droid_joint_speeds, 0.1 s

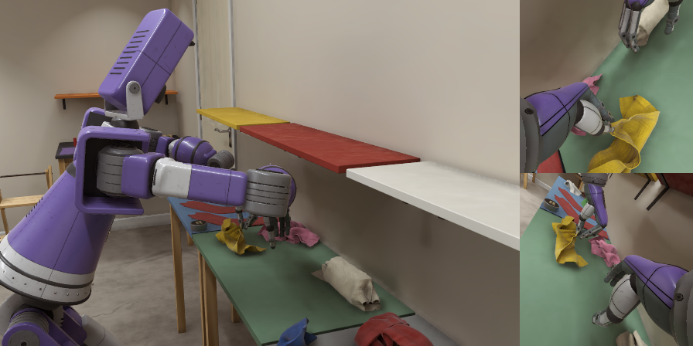R joints 111 32 -99 107 57 -43 29, 503 39 95, 9 3 -100, 53 84 8, 65, tips 15 7 125, 21 87 126, 4 87 125, -13 87 121. L joints 99 70 -86 116 63 -54 31, 474 249 74, -13 6 -99, -92 37 15, 0, tips 15 -37 125, 22 -50 125, 4 -47 126, -12 -47 122. Torso joints 400. Base. Camera 17 -1287 605, 31 93 -22, 95 -32 -2

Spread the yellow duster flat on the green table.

[0.01, -0.33, -0.05, -0.45, 0.69, 0.24, -0.80, 0.31, 0.000, 0.000, 0.000, 0.000, 0.000, 0.000, 0.000, 0.000, 0.000, 0.000, 0.000, 0.000, -0.01, 0.28, 0.06, 0.05, 0.17, 0.23, -0.27, 1.00, 0.000, 0.000, 0.000, 0.000, 0.000, 0.000, 0.000, 0.000, 0.000, 0.000, 0.000, 0.000, 0.000, 0.000, 0.000, 0.00]
